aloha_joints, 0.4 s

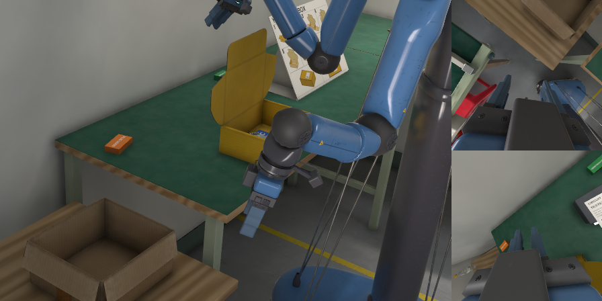R joints 23 6 137 -1 -108 43, 471 -384 301, 53 -24 -81, -80 -45 -39, 20. L joints 38 12 103 13 -106 -47, 461 454 142, 25 -7 -97, -24 -97 1, 64. Torso joints 741. Base. Camera 687 1548 870, -13 -88 -46, -99 11 8
[0.663, 0.202, 1.806, 0.219, -1.841, -0.828, 0.68, 0.400, 0.110, 2.395, -0.015, -1.881, 0.748, 0.21, 0.741, 0.000, 0.000, 0.000]

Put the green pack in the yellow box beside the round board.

[0.662, 0.202, 1.806, 0.217, -1.841, -0.828, 0.68, 0.652, 0.145, 2.197, 0.029, -1.858, 0.913, 0.61, 0.741, 0.000, 0.000, 0.000]
